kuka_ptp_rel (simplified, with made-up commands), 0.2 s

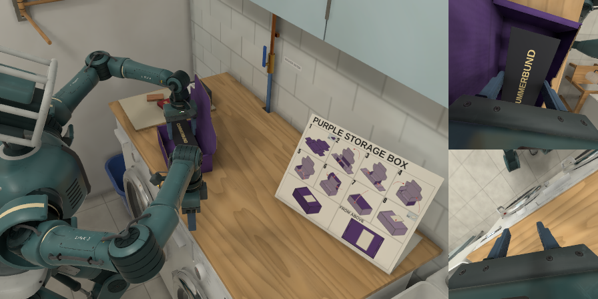R joints 118 43 -106 109 -70 87 -108, 418 -167 136, 0 0 -100, 17 99 0, 55. L joints 111 50 -107 94 -77 89 -47, 488 270 103, -1 0 -100, -100 -2 1, 73. Torso joints 340. Base. Camera 273 -947 980, 23 76 -61, 96 -29 0

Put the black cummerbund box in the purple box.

R: PTP_REL {A1 -0.01, A2 -0.06, A3 0.00, A4 -0.04, A5 0.01, A6 0.01, A7 0.01}
L: PTP_REL {A1 -3.17, A2 0.48, A3 -0.91, A4 1.03, A5 -2.34, A6 -3.36, A7 0.49}
L: GRIP(69.7)
